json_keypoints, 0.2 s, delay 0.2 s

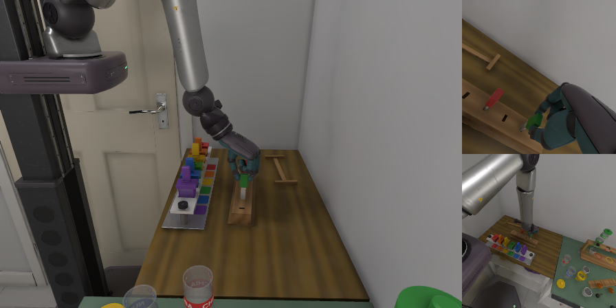R 506 -157 110, 0 0 -100, 99 -15 0, 7, tips 15 31 124, 15 63 126, 6 44 72, -10 40 64, -21 39 57. Camera 438 -843 493, 4 91 -42, 100 -4 1
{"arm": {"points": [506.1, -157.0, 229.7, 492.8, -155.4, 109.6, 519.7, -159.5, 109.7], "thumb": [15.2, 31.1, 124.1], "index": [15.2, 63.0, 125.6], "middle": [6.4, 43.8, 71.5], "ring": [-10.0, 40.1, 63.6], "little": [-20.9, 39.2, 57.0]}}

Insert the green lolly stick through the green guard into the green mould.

{"arm": {"points": [504.9, -156.6, 269.9, 495.2, -155.3, 149.9, 514.9, -158.2, 150.0], "thumb": [16.2, 45.4, 120.2], "index": [17.2, 49.5, 121.3], "middle": [6.5, 43.9, 66.6], "ring": [-9.9, 40.0, 58.7], "little": [-20.7, 39.7, 53.4]}}
